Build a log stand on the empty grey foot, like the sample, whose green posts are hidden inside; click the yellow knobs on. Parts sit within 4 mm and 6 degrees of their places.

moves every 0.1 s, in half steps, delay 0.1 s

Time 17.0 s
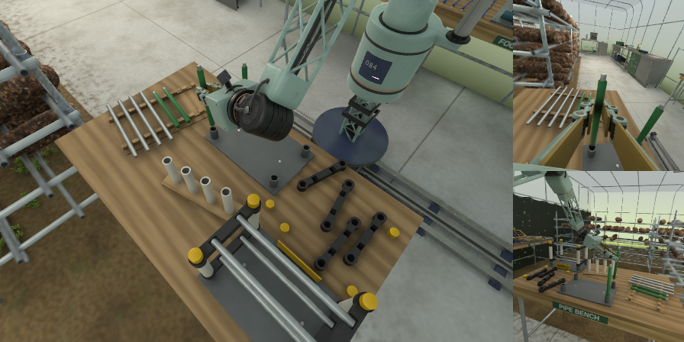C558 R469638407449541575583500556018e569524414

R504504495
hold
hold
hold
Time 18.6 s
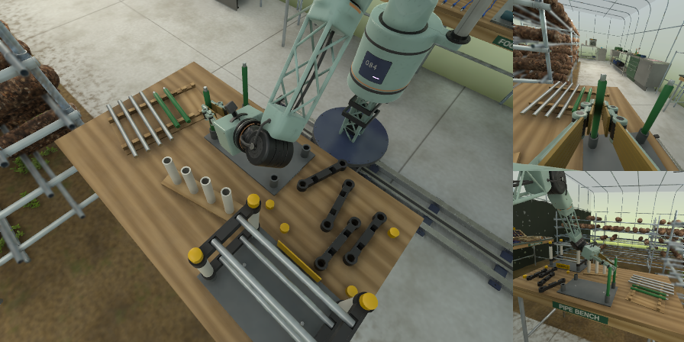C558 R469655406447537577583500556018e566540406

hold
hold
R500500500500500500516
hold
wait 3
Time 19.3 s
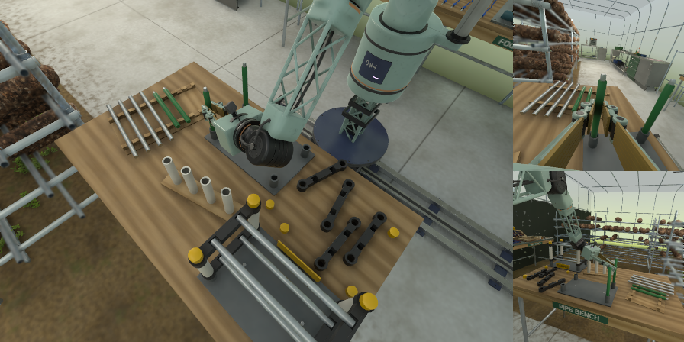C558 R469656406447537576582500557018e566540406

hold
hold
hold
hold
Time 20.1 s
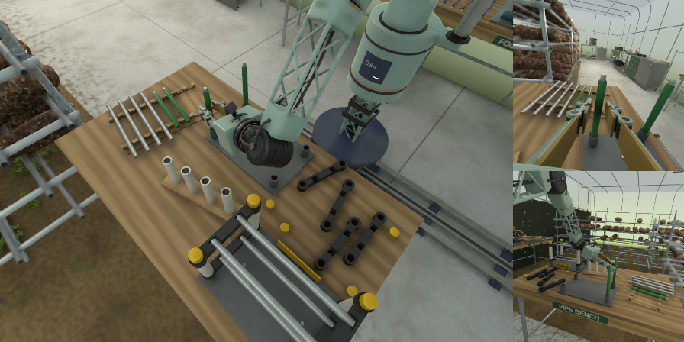C558 R469656406447537576582500557034e566540406

R500456500
R499420502499500497500
R495398502497500497500
R489384507493502495500
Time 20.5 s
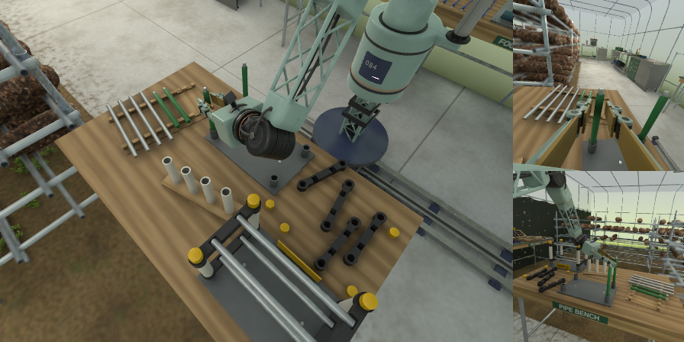C558 R469645406447538576582500557034e567534408

R483392513490502492500
R474428520485502488500
R465470528479502486500
R451518536471500481500
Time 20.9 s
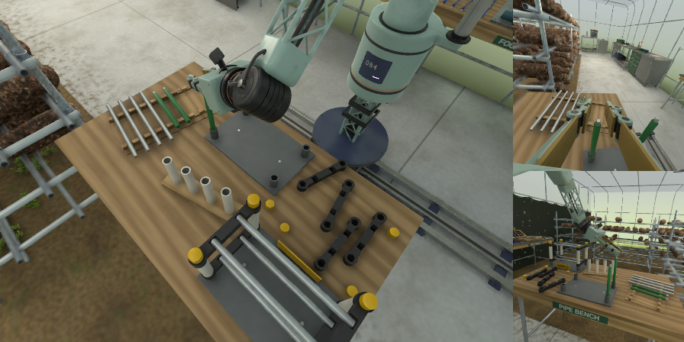C558 R465626409451548572583500556034e570517418

R439544544464500476500
R429564555454500469500
R422576557449500465500
R418574562445498465500
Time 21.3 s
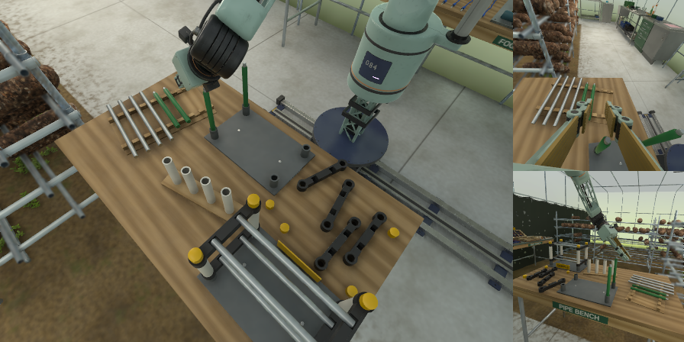C558 R453636419463573558583499555034e561510432

R420572558445498465500
R421572559445498465500
R420572556444500467500
R420572556446500468500
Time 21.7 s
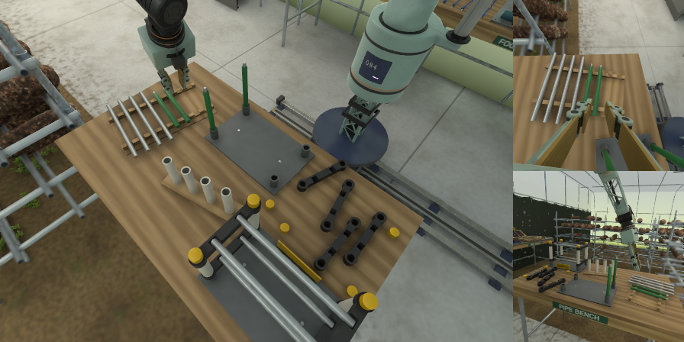C558 R437651430484595528583498556034e543512454

R423568555447498470500
R426570552449498471500
R436562549454500475500
R442558543459500477500
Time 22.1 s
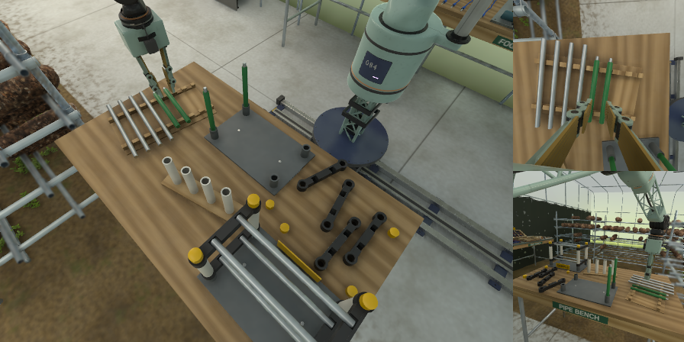C558 R422664442505600496583498556034e523529476

R454550534464500481500
R460546528470500483500
R471538521477500487500
R482528515484500492500
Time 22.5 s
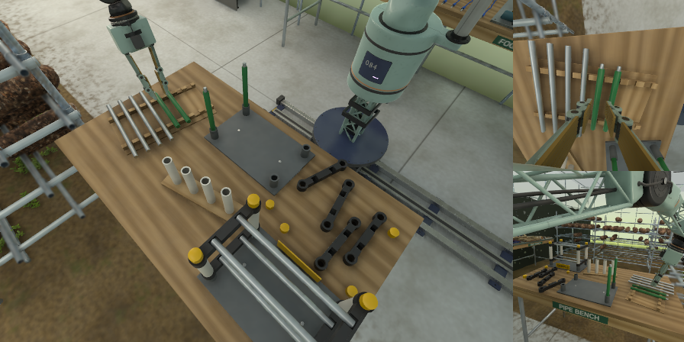C558 R412673449519595475582499557034e508554491

R494516506491502497500
R497508503
hold
hold
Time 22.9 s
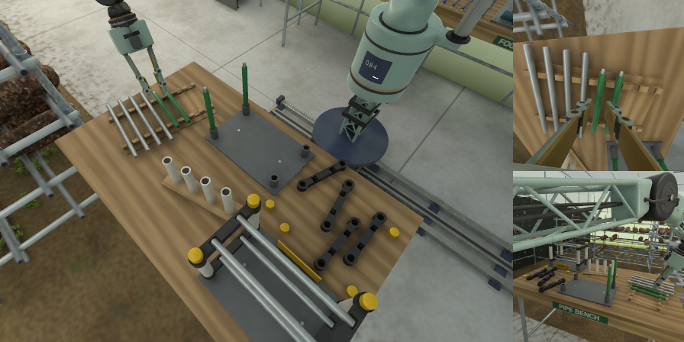C558 R410676450521593469583500556034e504564496

hold
R500518500
R500536500
R500550500
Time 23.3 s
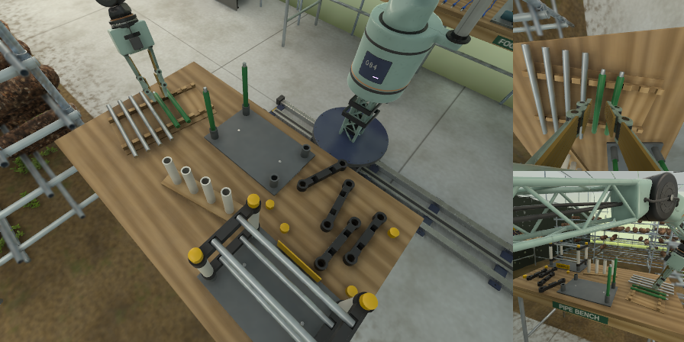C558 R410678450521593469583500556034e504564496

R501546498
R500534500
R500522500
hold
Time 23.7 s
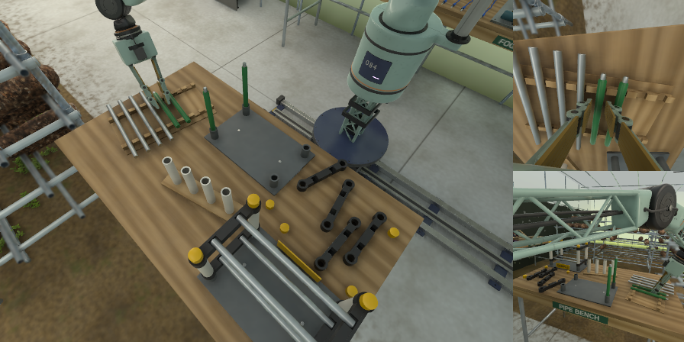C558 R410686450521593469583500556034e503570495

hold
hold
R500500500500498500466
hold
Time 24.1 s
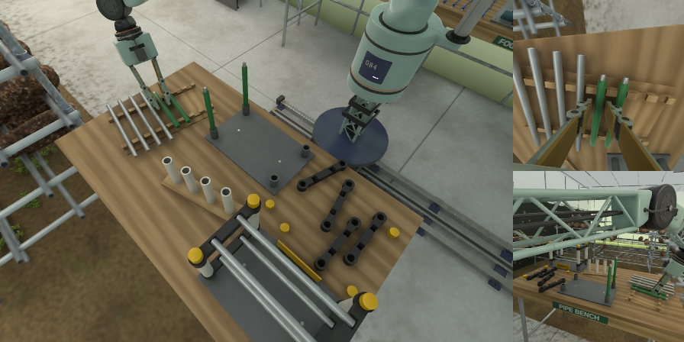C558 R410687450521593469583500556034e503570496

R500502500500500500500
hold
hold
hold
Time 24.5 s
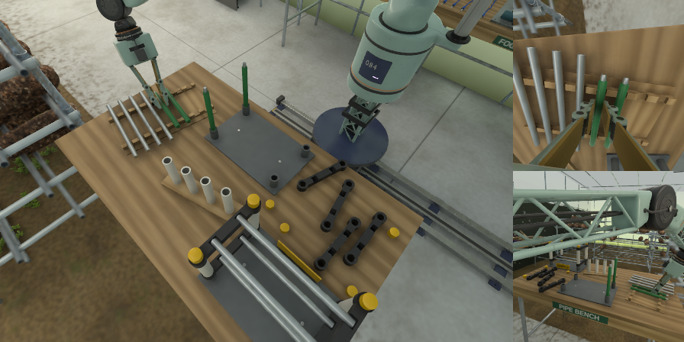C558 R410687450521593469583500556018e503571495

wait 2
R498480499
R500456500
R503418497
R506394494502500501500
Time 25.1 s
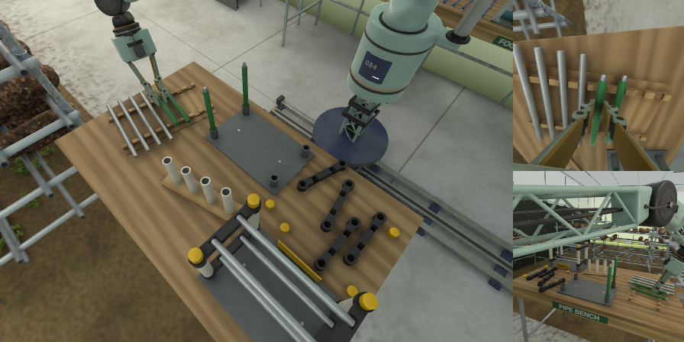C558 R410681450521593469583500556018e503568496

R515372488506500502500
R524366481509498503500
R536370471512498507500
R545380463516498508500
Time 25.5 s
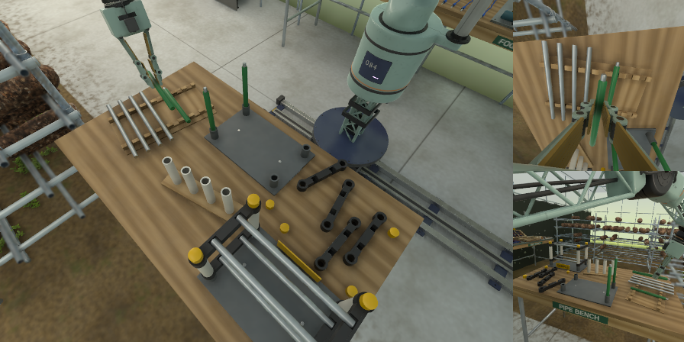C558 R414656447517595473583501556018e509548494

R557394453520500509500
R564404447521500512500
R576418436527500514500
R588426427530498517500
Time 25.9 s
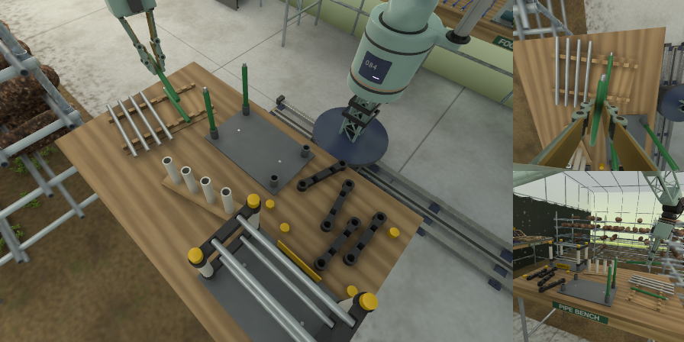C558 R425635437509598485583501556018e524522484

R596444418534498519500
R601456415535500521500
R602470411537500522500
R605480410537500522500
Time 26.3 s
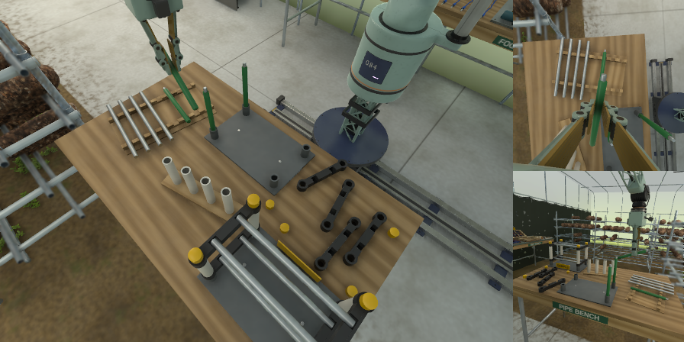C558 R445625421494600507583501556018e546500468

R605490408537500522500
R607500409537500522500
R607506409537500522500
R605512408537500522500
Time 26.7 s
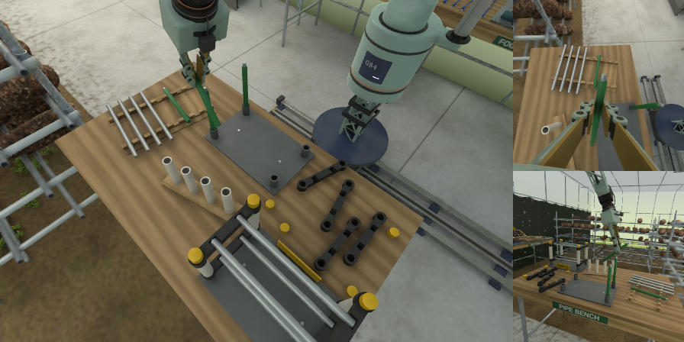C558 R466622403477592531582501557018e565493448

R605518410537500522500
R605522410537502522500
R605526410537502522500
R605528410537500522500
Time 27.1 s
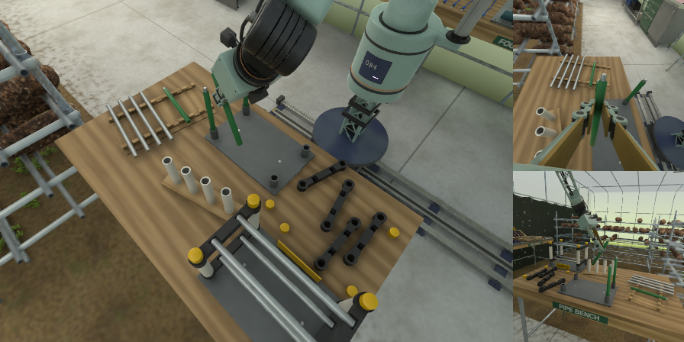C558 R487626385464577552582501557018e579500425

R604528412537500522500
R604530412536500524500
R598532416534502523500
R589532424530500522500
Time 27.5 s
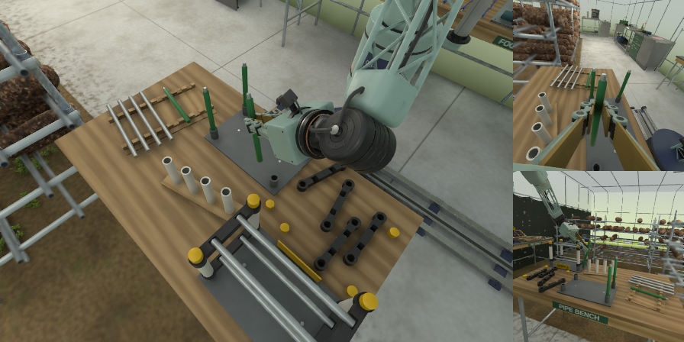C558 R508631366453556568582500557018e593518401

R570530440526500516500
R554528458519500511500
R530524475512502509500
R515518488
